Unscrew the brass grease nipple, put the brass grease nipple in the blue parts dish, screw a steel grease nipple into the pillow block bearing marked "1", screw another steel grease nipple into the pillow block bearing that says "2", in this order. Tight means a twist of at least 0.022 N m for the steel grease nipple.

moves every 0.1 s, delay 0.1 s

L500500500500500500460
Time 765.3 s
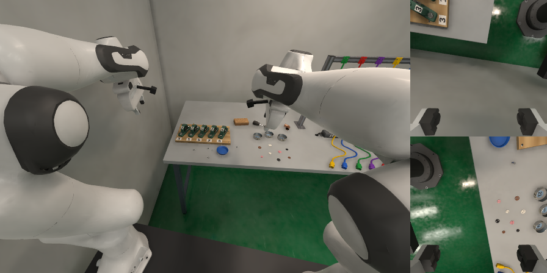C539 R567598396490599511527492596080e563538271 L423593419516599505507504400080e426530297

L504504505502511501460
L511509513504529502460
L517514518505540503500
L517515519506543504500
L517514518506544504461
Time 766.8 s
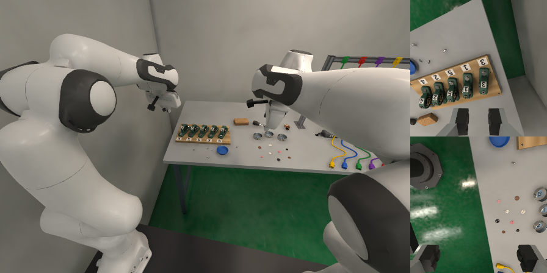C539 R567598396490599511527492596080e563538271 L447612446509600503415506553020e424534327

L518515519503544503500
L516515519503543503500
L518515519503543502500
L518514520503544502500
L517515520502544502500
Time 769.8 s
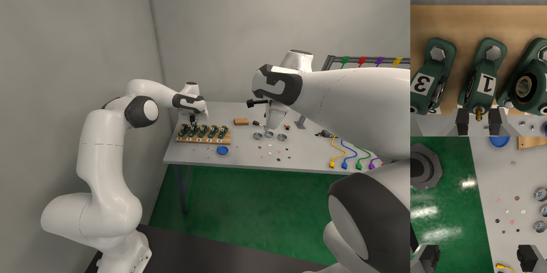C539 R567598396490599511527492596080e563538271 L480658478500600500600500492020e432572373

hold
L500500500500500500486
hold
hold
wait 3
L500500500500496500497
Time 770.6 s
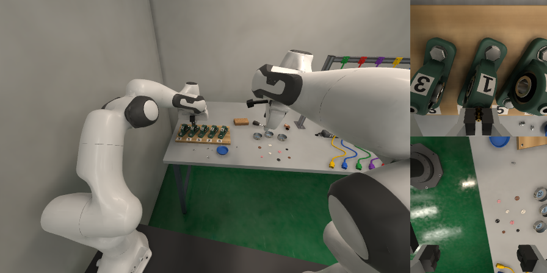C539 R567598396490599511527492596080e563538271 L480658478500600500600500492006e432572373

L500500500500488500500
L500500500500477500505
L500500500500468500500
L500500500500460500500
L500500500500453500500
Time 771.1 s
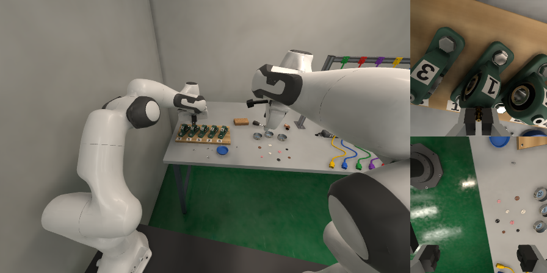C539 R567598396490599511527492596080e563538271 L480658478500600500597500525006e434571373

L500500500500449500500
L499500500500449500500
L499500500500449501500
L499500500500449501500
L499500500500448500500
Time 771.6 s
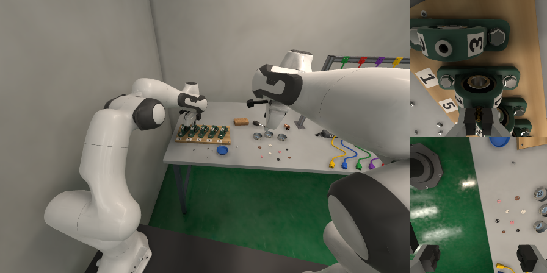C539 R567598396490599511527492596080e563538271 L480658478500600500535500594006e438570371

L499501499500448500500
L499501499500449501500
L499501499500449501500
L499501499499449500500
L499501499499449500500
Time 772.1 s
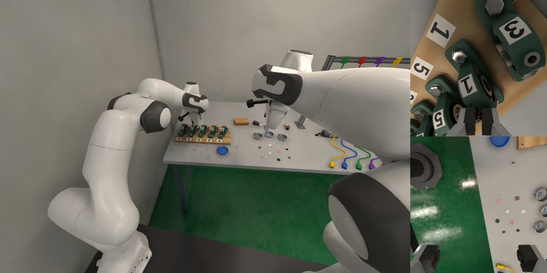C539 R567598396490599511527492596080e563538271 L480658478500600501439500580006e443570370

L499501499500448501500
L499501499500448501500
L500501499499449500500
L500501498499449500500
L500501498500449500500
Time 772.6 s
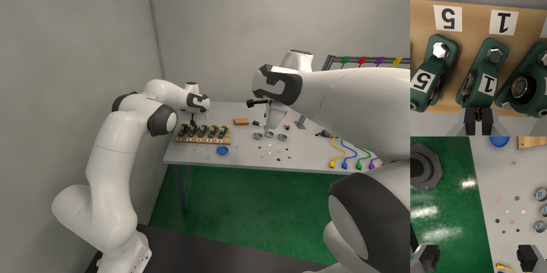C539 R567598396490599511527492596080e563538271 L480658478500600500400500491006e448570368

L500501498500449500500
L500501499499449500500
L500501499499449501500
L500501499499453501500
L500501499500462500500
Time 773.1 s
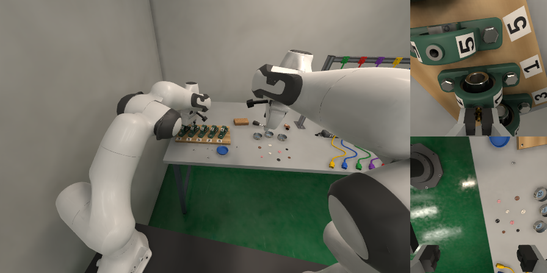C539 R567598396490599511527492596080e563538271 L480657478500600500453500411006e453571366

L500501499500476500500
L500501499500490500500
hold
hold
L500500500500500500500
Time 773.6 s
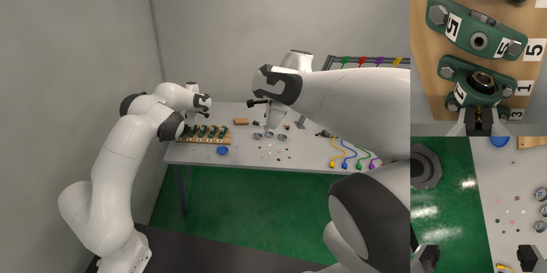C539 R567598396490599511527492596080e563538271 L480657478500600500492500400006e455572366

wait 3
L500500500500500500510
L500500500500500500508
hold
hold
L500500500500501500500
L500500500500508500500
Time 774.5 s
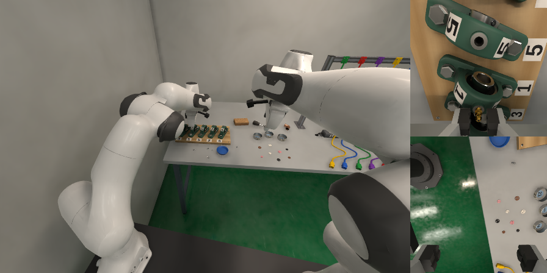C539 R567598396490599511527492596080e563538271 L480657478500600500492500400016e455572366

L500501499500516500500
L500501499500526500500
L500500500500536500500
L500500501500544500500
L500500500500550500500
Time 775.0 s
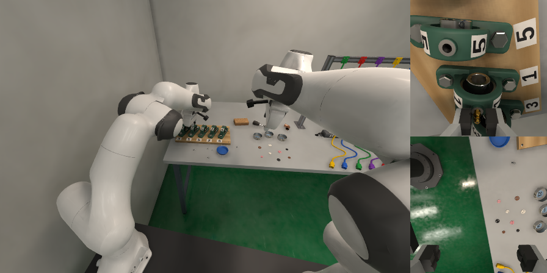C539 R567598396490599511527492596080e563538271 L480658478500600500454500411014e453571366

L500500500500553500500
L500499500500553500500
L500500500500552500500
L500500500500552500500
L500500500500553500500
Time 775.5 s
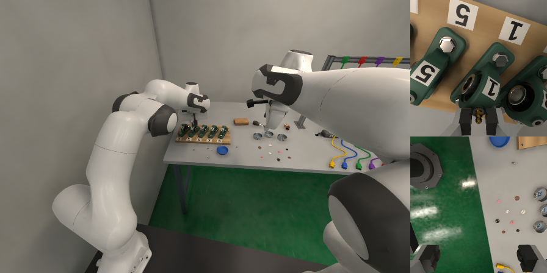C539 R567598396490599511527492596080e563538271 L480658478500600500400500491014e448570368

L500500500500553500500
L500500500499553500500
L499500500499552500500
L499500500500552499500
L500500500500553499500
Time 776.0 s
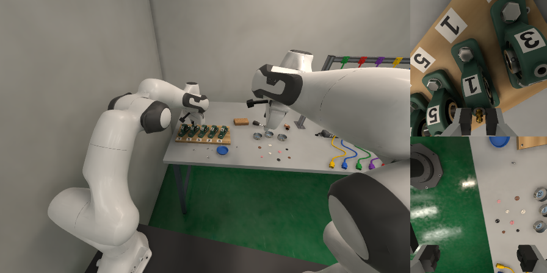C539 R567598396490599511527492596080e563538271 L480658478499600500441500580014e443570370

L500500501500553500500
L500501500500552500500
L500499500500552499500
L500499500500553499500
L500500500500553500500
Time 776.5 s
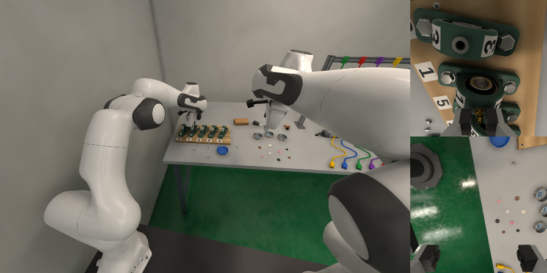C539 R567598396490599511527492596080e563538271 L480658478500600500538500592014e437570372

L500501500500552500500
L500501500499552500500
L499500500499553500500
L500500500500553499500
L500500500500552499500
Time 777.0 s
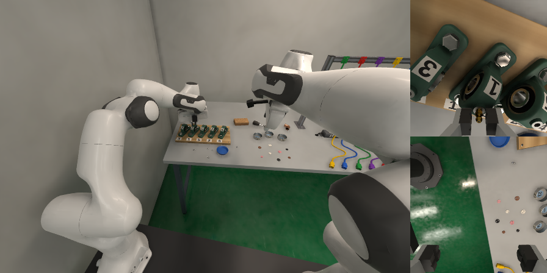C539 R567598396490599511527492596080e563538271 L480658478499600500599501514014e432572374

L500501500500545500500
L500500501500535500500
L500499500500520500500
hold
L500500500500500500500
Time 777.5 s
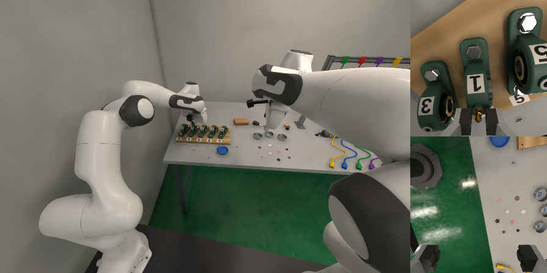C539 R567598396490599511527492596080e563538271 L480658478500600500582500443014e428573375

L500500500
L500500500499500500492
hold
hold
hold
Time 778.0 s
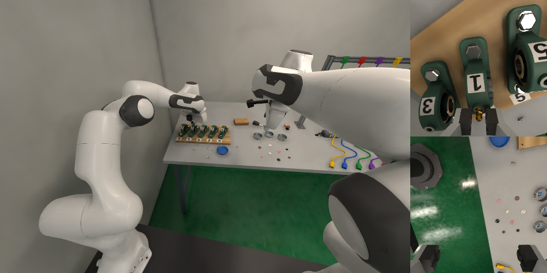C539 R567598396490599511527492596080e563538271 L480658478500600500582500442008e428573375

L500501500500499500500
L500501500500493500500
L500501500500484500497
L500501500500474500500
L500501500500465500505
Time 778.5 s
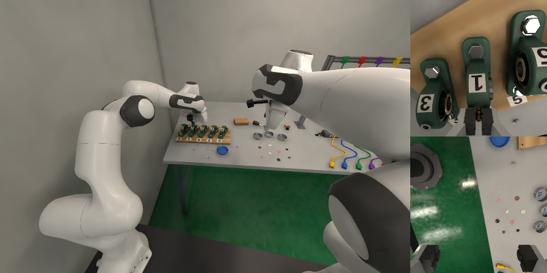C539 R567598396490599511527492596080e563538271 L480658478500600500588500453006e429573375

L500501500500457500500
L500501500500451500500
L500501500500448501500
L500501500500448501500
L500501500500448500500
